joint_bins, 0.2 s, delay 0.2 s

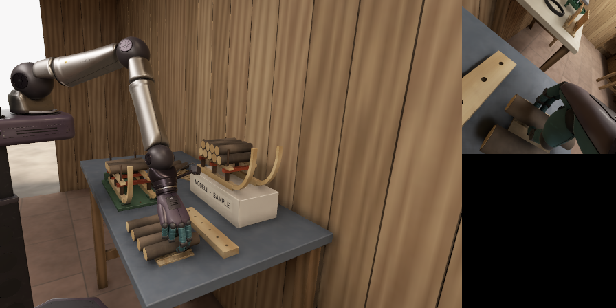R joints 54 74 -27 83 -141 -4 -169, 192 -561 34, 3 10 -99, -29 -95 -11, 30, tips 15 24 124, 24 69 125, 6 69 125, -10 40 63, -21 40 56. Torso joints 848. Base. Camera -265 -1095 465, 76 60 -24, 63 -77 4

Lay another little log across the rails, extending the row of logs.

122 109 120 137 124 108 127 40 128 128 128 128 128 128 128 128 128 128 128 127 128 128 127 128 128 128 128
